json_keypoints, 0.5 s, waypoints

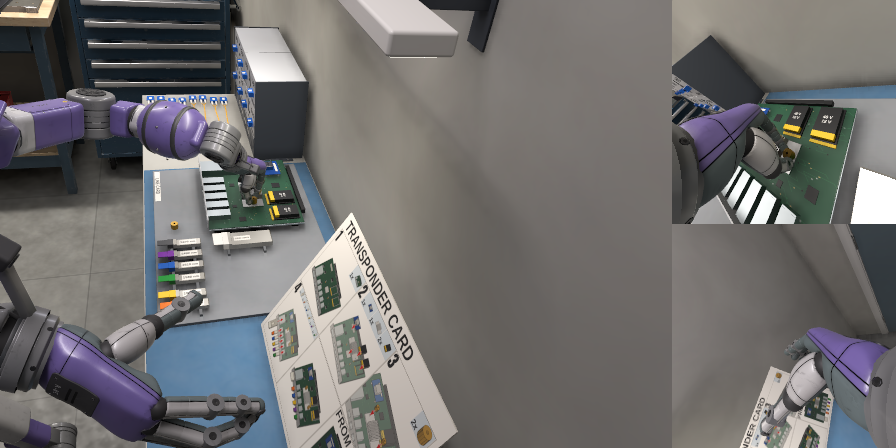R 420 -356 414, 86 43 -26, 35 -89 -30, 96, tips 15 -12 123, 21 106 124, 4 106 125, -13 107 122. L 564 371 55, 0 0 -100, -64 -77 0, 1, tips 14 -36 123, 16 -61 124, 6 -44 64, -10 -42 56. Base. Camera 397 -669 815, 28 74 -61, 96 -26 11
{"right": {"points": [316.8, -407.3, 445.8, 400.3, -304.4, 431.7, 440.6, -407.3, 396.4], "thumb": [14.9, -12.0, 123.1], "index": [21.1, 105.7, 124.2], "middle": [3.9, 106.3, 125.3], "ring": [-12.5, 106.7, 121.6]}, "left": {"points": [565.0, 370.6, 175.3, 557.6, 362.7, 55.4, 571.3, 378.9, 55.3], "thumb": [14.5, -36.1, 123.4], "index": [16.0, -60.6, 123.8], "middle": [6.4, -44.1, 63.6], "ring": [-9.9, -42.2, 56.4]}, "base": [0.0, 0.0, 0.000]}

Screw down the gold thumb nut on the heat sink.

{"right": {"points": [317.6, -407.4, 445.6, 401.1, -304.4, 431.4, 441.4, -407.3, 396.1]}, "left": {"points": [568.7, 371.2, 175.5, 560.1, 365.4, 55.6, 576.3, 377.1, 55.5], "thumb": [19.9, -58.2, 108.7], "index": [19.9, -41.9, 112.7], "middle": [6.4, -44.4, 64.0], "ring": [-9.9, -42.3, 57.0]}}
